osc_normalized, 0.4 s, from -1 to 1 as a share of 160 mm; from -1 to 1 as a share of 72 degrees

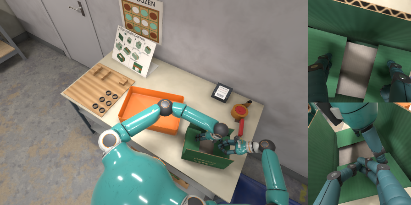R 483 -214 129, -26 70 -67, 96 23 -14, 0, tips 0 -3 144, 12 3 146, -12 3 146. L 494 -133 108, 17 11 -98, 56 -83 1, 126, tips 0 75 145, 12 -73 147, -12 -76 146. Base. Camera -35 -134 1117, 44 36 -83, 62 -78 -1

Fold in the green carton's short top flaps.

[-0.113, -0.088, 0.467, 0.038, 0.033, -0.017, 1.00, 0.000, -0.006, -0.003, 0.000, 0.000, 0.000, 0.000, 0.000, 0.000, 0.000, 0.003, -0.001, 0.007, 0.001, 0.001, -0.87, 0.000, 0.000, 0.000, 0.000, 0.000, 0.000, 0.000, 0.006, 0.003, 0.000, 0.000, 0.000]
